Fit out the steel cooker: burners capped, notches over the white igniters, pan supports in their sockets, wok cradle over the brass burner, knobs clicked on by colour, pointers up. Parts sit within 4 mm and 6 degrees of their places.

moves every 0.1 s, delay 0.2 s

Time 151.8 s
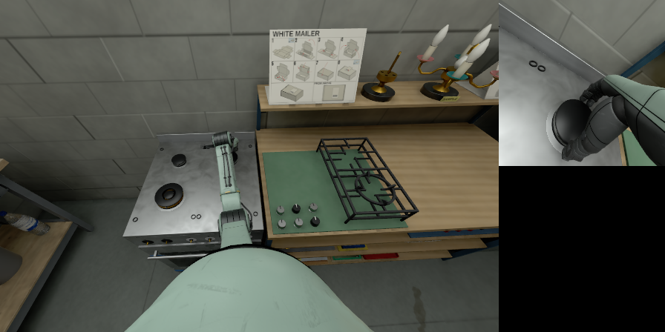C550 R471679416501600501512499599102t520496649i531618650m508617650r487551568e488644303 E499550

R505451498t499501500i500499500m500498500r500498509
R516453496500499500500t499504500i500496500m500495500
R529461493m500495500
R541475490499499500500i500497499m500495500
R549488487499498500500t500502499i500497499
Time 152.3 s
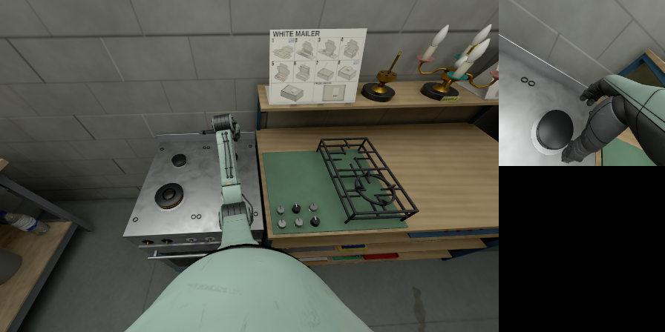C550 R478656414501600502511498599100t519497649i531616650m508616650r487548580e490641308 E499550

R553496486t500503500i500497500
R553497486499499500500t500501500m500498500
R552498486499498500500t500509501i499494501m500494500r500501498
R551498486t500501500i500499500m500499500r500501500
R552499486500499500500t500506500i500497500m500498500r500500498
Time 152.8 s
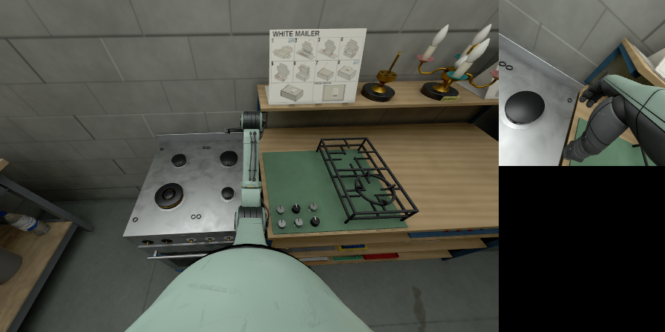C550 R506652407501600501508499600091t519501649i531611650m508610650r487548579e504644305 E499550

R552499486500499500500t500496499i500502500m500503500r500500501
R552499486500499500500i500502500
R552498487500498500500
R551499487
R551499486499499499500
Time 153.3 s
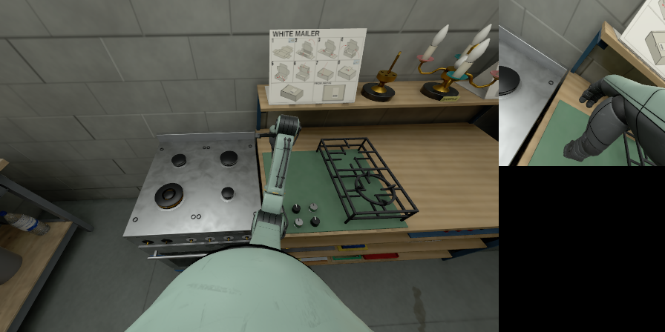C550 R534651399500600502505498600092t519500649i531612650m508612650r487549580e518645301 E499550

R552500486499499499500
R552500486500499500500
R552500486500499500500
R551500486500498500500
R551500487
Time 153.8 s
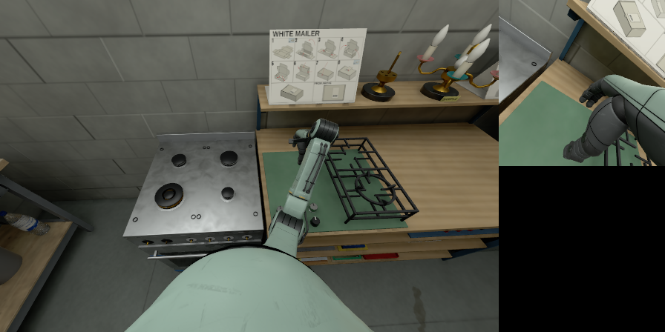C550 R563651392500600501503499600093t519500649i531612650m508612650r487549580e533642298 E499550

R552500487499499500500
R552500486
R551501486500499499500
R551502486500498499500
R551501486
